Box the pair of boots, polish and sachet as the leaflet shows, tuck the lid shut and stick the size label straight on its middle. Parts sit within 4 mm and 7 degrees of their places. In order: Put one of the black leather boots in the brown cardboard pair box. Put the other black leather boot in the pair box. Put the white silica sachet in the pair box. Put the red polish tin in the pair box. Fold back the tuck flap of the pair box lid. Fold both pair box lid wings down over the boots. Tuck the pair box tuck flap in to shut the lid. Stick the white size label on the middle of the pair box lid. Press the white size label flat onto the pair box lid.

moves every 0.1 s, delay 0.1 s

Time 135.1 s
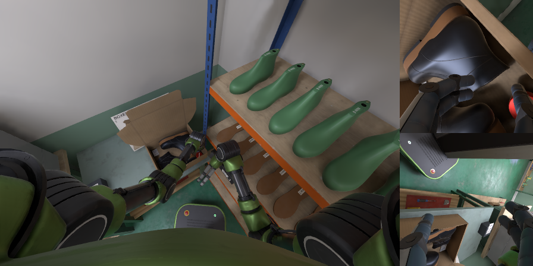C559 R504691305449576460463438430110t500436651i512569647m488559647e556658237 L477738368447580529579559482060t500581643i512504638m488504637e457652282

hold
L498489500t500479504i500455510m500454510
L497476500t500483503i500440510m500440510
L494460498t500490501i500446507m500446507
L492449494i500462498m500463499
L488441491m500481498
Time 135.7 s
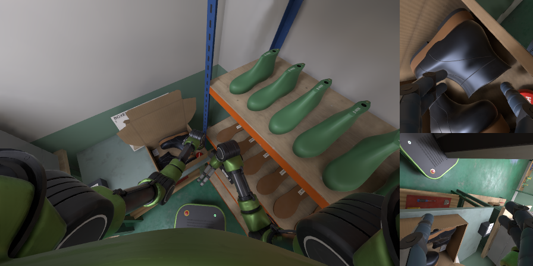C559 R504691305449576460463438430110t500436651i512569647m488559647e555658237 L477732368448580530579558482093t500564646i512454649m488454649e456653280

L484441488500499500500
L477450485500495497500i500496499
L469463482499490494500
L460480480499485490500
L453493478498482488500
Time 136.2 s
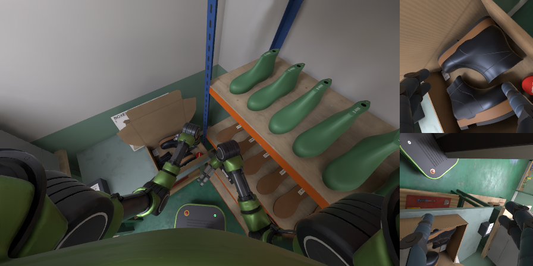C559 R504691305449576460463438430110t500436651i512569647m488559647e555658237 L470711364449582528582556486114t500566645i512435646m488435647e450656271

L449501476498481487500
L447504475498480487500m500499500
L447504475498480486500
L448505475498480486500
L448505476498480486500
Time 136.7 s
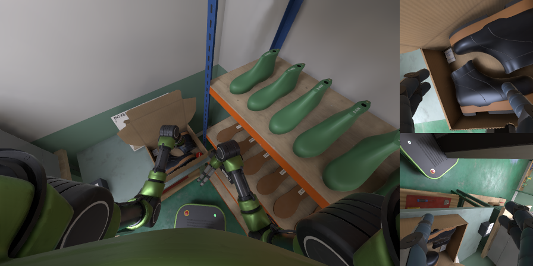C559 R504691305449576460463438430110t500436651i512569647m488559647e556658237 L450710354460591513592539507115t500566645i512435646m488435647e444658260

L448505475498480486500
L448505475499480486500
L448505475499480486500
L447505475498480487500
L448506476498480487500
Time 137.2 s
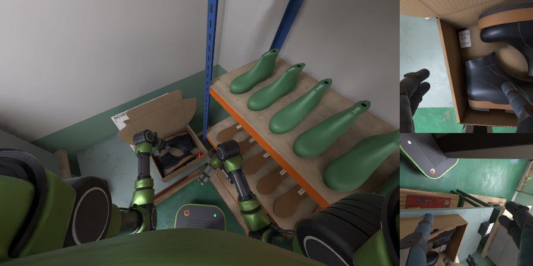C559 R504691305449576460463438430110t500436651i512569647m488559647e556658237 L429713345478597502592520533115t500566645i512435646m488434647e443658253

L454510478498483489500
L462515481499486491500
L474523486
L484530490
L491534493
